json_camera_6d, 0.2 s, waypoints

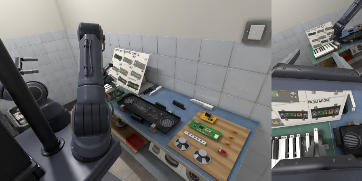R -158 -28 1020, 46 55 70, 65 33 -69, 12. L -640 -163 890, 86 -14 49, 43 72 -55, 110. Base. Camera 546, -10 -86 -51
{"right": {"position": [-0.158, -0.028, 1.020], "rotation": [0.606, -0.767, 0.211, 0.651, 0.325, -0.686], "gripper": 0.012}, "left": {"position": [-0.640, -0.163, 0.890], "rotation": [0.277, -0.683, -0.676, 0.430, 0.717, -0.549], "gripper": 0.110}, "base": [0.000, 0.000, 0.000]}

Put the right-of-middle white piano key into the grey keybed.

{"right": {"position": [-0.166, -0.021, 1.027], "rotation": [0.586, -0.779, 0.224, 0.678, 0.319, -0.663], "gripper": 0.000}, "left": {"position": [-0.639, -0.163, 0.890], "rotation": [0.277, -0.682, -0.676, 0.430, 0.718, -0.548], "gripper": 0.110}, "base": [0.000, 0.000, 0.000]}
